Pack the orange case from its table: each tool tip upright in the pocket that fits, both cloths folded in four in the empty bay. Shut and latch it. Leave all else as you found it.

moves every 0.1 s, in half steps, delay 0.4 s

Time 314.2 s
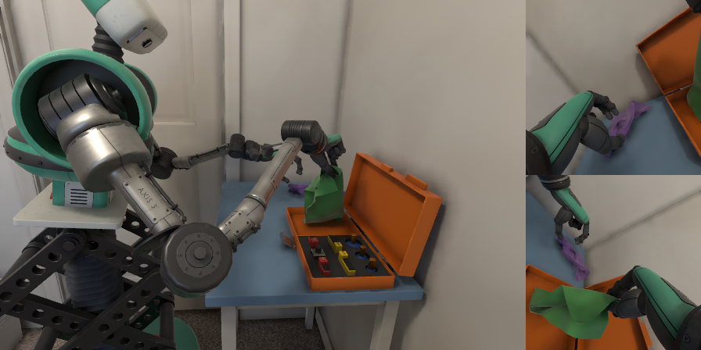C518 R550552434552582525520459589000t514536626i524549625m506550627r490541560l478540554e479558339 L529574489553584510421553471035t515479624i524428625m506428625r490460566l479460559e409572511

R510524465514494500500
R510526467514494502500
R510528469514496502500
R508528471512496499500
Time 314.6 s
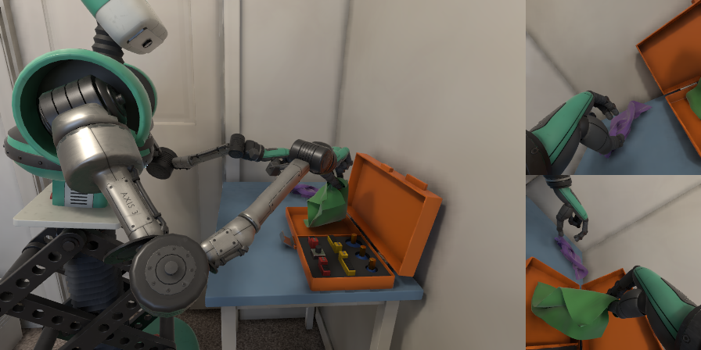C518 R552557426551578536517450585000t514536626i524549625m506550627r490541560l478540554e473559331 L529574489553584510421554471035t515479624i524428625m506428625r490460566l479460559e409572511

R505530472512496499500
R505530472512496501500
R507530475512496501500
R507528475512496501500
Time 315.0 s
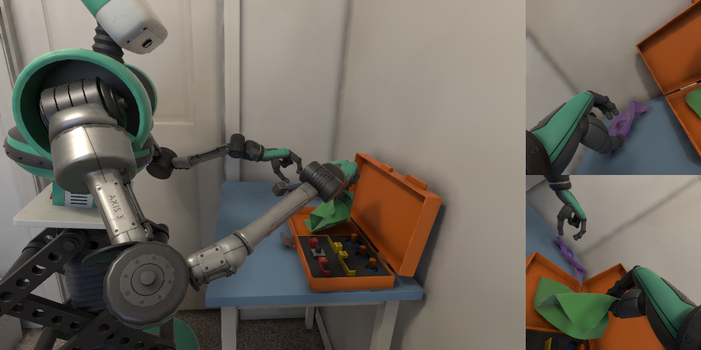C518 R555563420549574546514441580000t514536626i524549625m506550627r490541560l478540554e467559326 L529574489553584510421554471035t515479624i524428625m506428625r490460566l479460559e409572511

R505526476510496501500
R502520482506496501500
R503512490504498500500
R502506496
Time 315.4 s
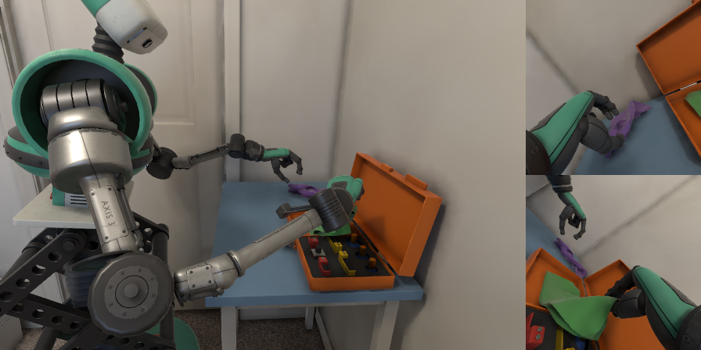C518 R556569414547570554512434574000t514536626i524549625m506550627r490541560l478540554e462563327 L529574489553584510421554471035t515479624i524428625m506428625r490460566l479460559e409572511

hold
hold
hold
hold
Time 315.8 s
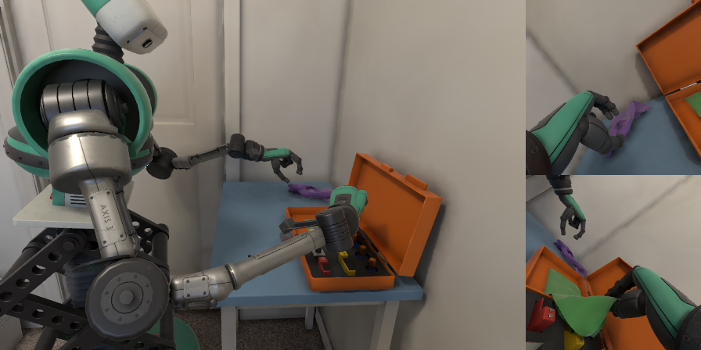C518 R557573411545567558511431571000t514536626i524549625m506550627r490541560l478540554e460566329 L529574489553584510421554471035t515479624i524428625m506428625r490460566l479460559e409572511

R500500504498500500500
R499502508494500499500
R500502514488500499500
R500502520484500498500
R499504522480500498500
R499504524478500497500
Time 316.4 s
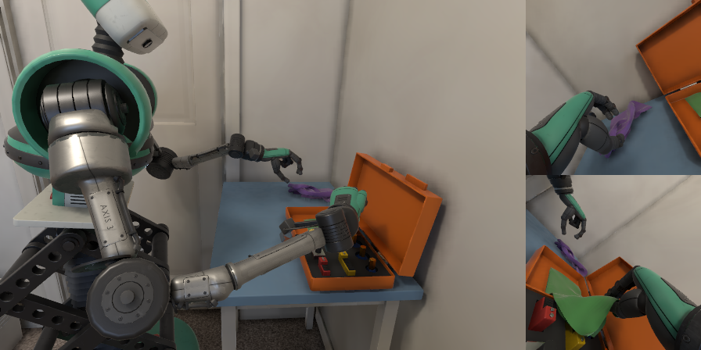C518 R557573411545568558511432572000t514536626i524549625m506550627r490541560l478540554e460566330 L529574489553584510421554471035t515479624i524428625m506428625r490460566l479460559e409572511

R499504526478500497500
R499504528478500499500
R499502528476500499500
R499500528476500497500t502514496
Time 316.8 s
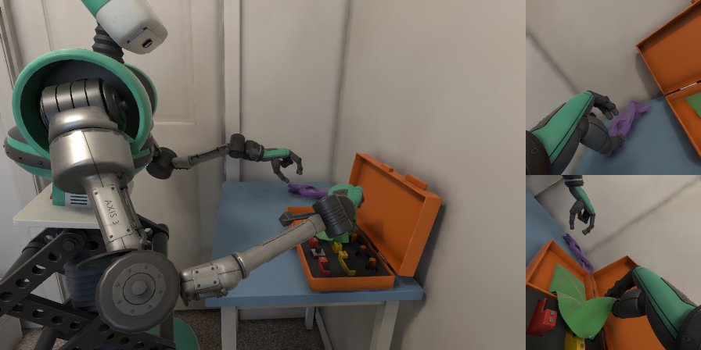C518 R557575415546574548510441580000t514536626i524549625m506550627r490541560l478540554e464563328 L529574489553584510421554471035t515479624i524428625m506428625r490460566l479460559e409572511

R499500528476500497500t502515496i498495498m500493497r500500499l501501499
R499502526476500497500t502514496r500501498
R499502524476500497500t501512497i499496499m500494497r500500499
R497500522478500497500
